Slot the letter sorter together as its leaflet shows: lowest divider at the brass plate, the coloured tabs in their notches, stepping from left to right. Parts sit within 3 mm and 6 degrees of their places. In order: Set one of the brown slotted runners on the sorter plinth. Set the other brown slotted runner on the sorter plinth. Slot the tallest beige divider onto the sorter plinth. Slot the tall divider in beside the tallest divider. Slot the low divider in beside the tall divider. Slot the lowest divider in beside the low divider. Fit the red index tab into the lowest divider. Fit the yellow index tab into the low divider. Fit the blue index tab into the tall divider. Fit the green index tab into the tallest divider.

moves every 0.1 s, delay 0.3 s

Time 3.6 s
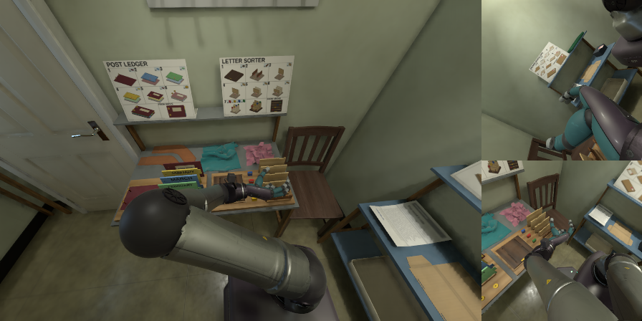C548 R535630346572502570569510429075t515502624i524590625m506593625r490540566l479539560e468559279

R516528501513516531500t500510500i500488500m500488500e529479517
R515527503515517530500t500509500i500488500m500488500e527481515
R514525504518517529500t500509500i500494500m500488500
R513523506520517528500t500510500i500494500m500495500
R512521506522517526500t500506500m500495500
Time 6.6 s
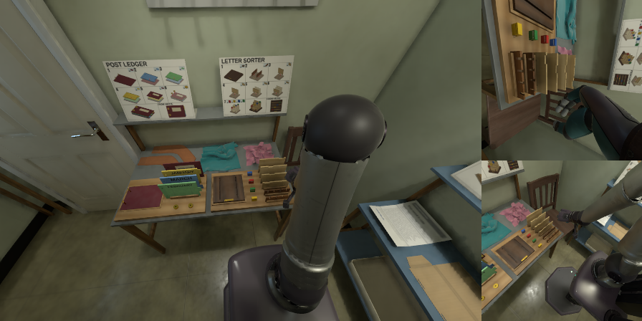C548 R569661362558578524449512585015t515532625i524562625m506562625r490540566l479539560e539535297

R498499492499510537500
R497499490497509537500
R496499490496508537500
R495499489495508537500
R495500489495508537500
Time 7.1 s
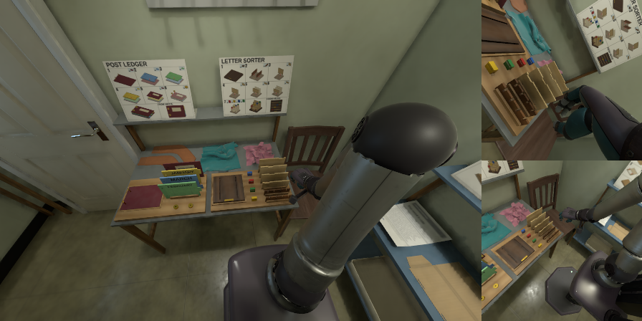C548 R566662360516596524465483592015t515532625i524562625m506562625r490540566l479539560e555536293

R495500490495507534500
R496500492496506528500
R497500494497504520500
hold
R500500498500501505500
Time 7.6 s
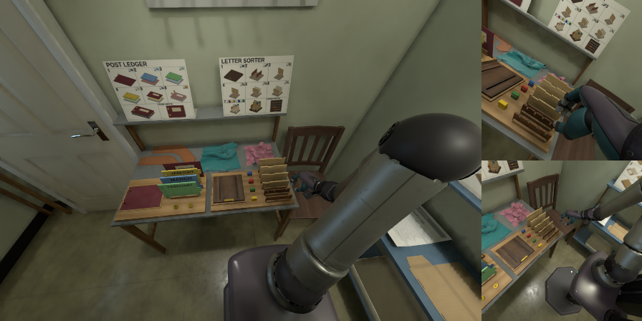C548 R562662356470593519486476596015t515532625i524562625m506562625r490540566l479539560e566540294

R500500499500500502500
R500500499
hold
hold
R497502502
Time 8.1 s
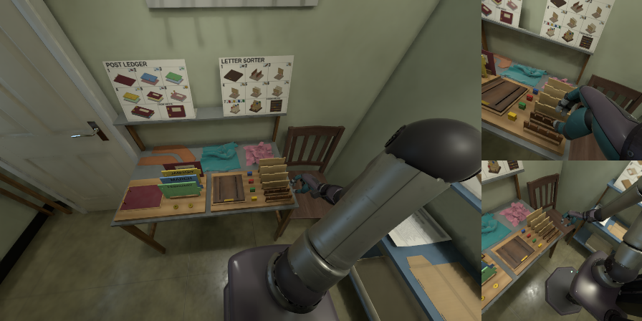C548 R561662355457589519492476597015t515532625i524562625m506562625r490540566l479539560e569542295

R493506505
R489519511
R485533515499500500500
R483544517
R483549516499499500500
R486548513
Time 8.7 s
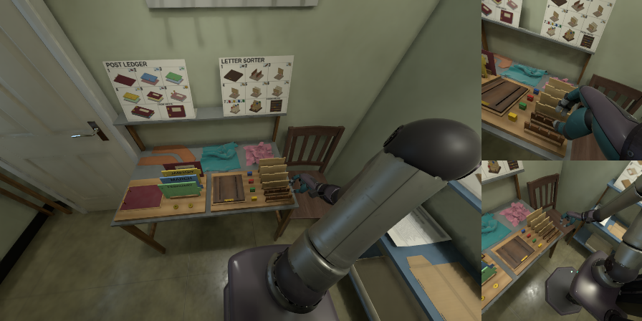C548 R559665357457589518492476597015t515532625i524562625m506562625r490540566l479539560e572546300

R489544509
R493538505500500499500
R496531502
R499520500
R500510499
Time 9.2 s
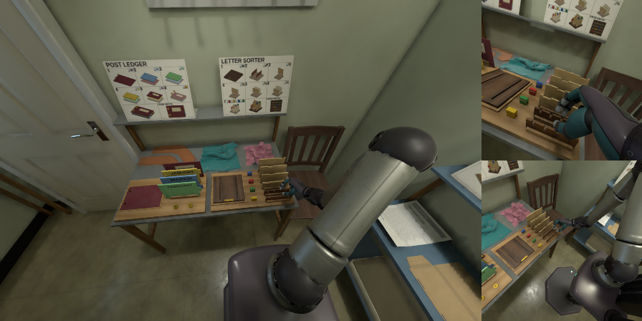C548 R553684363457589517491477597015t515532625i524562625m506562625r490540566l479539560e581562313

hold
hold
hold
hold
hold
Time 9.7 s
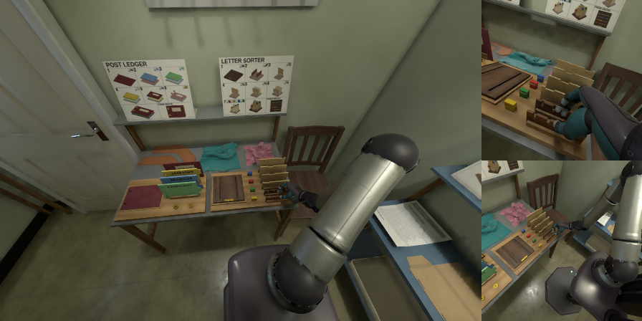C548 R553691364457589517491477597015t515532625i524562625m506562625r490540566l479539560e583566316

R499499499
R499498498
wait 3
R500508499
R499516499
R499522499
R500521499
